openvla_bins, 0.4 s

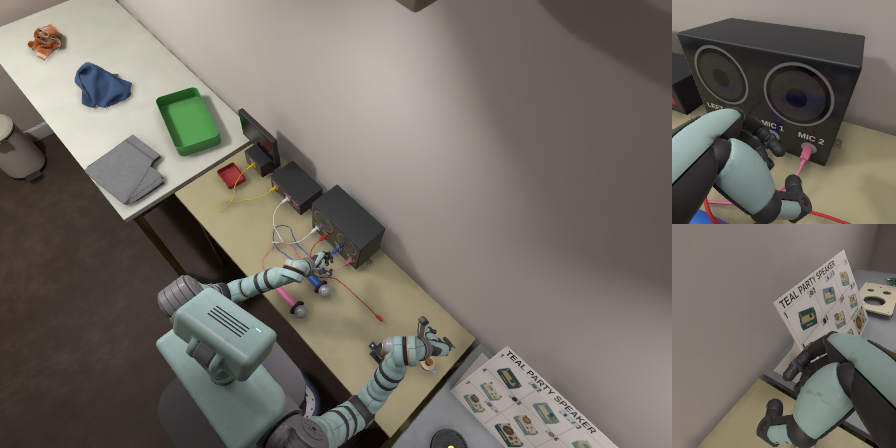R 310 330 1176, 24 -26 94, 83 56 -6, 13, tips 14 21 90, 14 58 92, 5 36 63. L -12 157 1434, 64 49 60, -5 80 -60, 14, tips 14 -21 90, 14 -58 91, 5 -36 62. Base. Camera 1464, 6 -48 -88

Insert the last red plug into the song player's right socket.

128 128 128 128 128 128 44 128 128 128 128 128 128 128 128 128 171 171 131 131 151 165 43 128 128 128 128 128 128 128 128 128 128 128 128
